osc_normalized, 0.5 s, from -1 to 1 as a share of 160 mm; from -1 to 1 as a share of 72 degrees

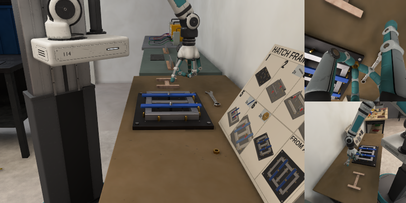R 233 495 951, 0 0 -100, 95 32 0, 13, tips 0 -15 132, 101 -33 139, 9 12 132, -8 11 132, -95 -31 142. Base. Camera 1029 -380 1255, -72 60 -34, 64 77 -1

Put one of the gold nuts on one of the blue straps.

[0.157, -0.621, -0.014, 0.003, 0.001, 0.276, 1.00, 0.000, 0.000, 0.000, 0.000, 0.000, 0.000, 0.000, 0.000, 0.000, 0.000, 0.000, 0.000, 0.000, 0.000, 0.000, 0.000, 0.000, 0.000]
